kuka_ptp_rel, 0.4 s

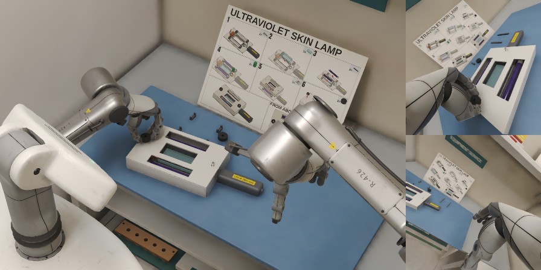R joints 73 64 -39 130 -109 101 -107, 487 -168 368, 0 0 -100, 100 0 0, 104, tips 9 -10 133, 25 112 135, 7 113 135, -11 113 131. L joints 22 35 -12 101 38 -76 4, 662 349 73, -1 2 -100, -94 33 1, 19, tips 16 -34 134, 26 -69 135, 7 -70 135, -10 -44 65. Torso joints 817. Base. Camera -279 -514 1315, 58 42 -70, 60 -80 2

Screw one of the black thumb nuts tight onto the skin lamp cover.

R: PTP_REL {A1 0.15, A2 0.02, A3 0.09, A4 0.07, A5 0.17, A6 0.13, A7 0.08}
L: PTP_REL {A1 10.66, A2 6.55, A3 -3.94, A4 -16.18, A5 34.50, A6 -7.63, A7 -48.87}
L: GRIP(5.3)
L: SET_thumb({thumb_x -1.0, thumb_y 10.9, thumb_z 3.2})
L: SET_index({index_x 1.0, index_y -4.0, index_z 1.4})
L: SET_middle({middle_x 0.1, middle_y -4.3, middle_z 2.0})
L: SET_ring({ring_x 0.0, ring_y -0.1, ring_z -0.5})
SET_torso({t1 -1.0})
SET_base({forward 0.1, left 0.0, turn_left -0.04})
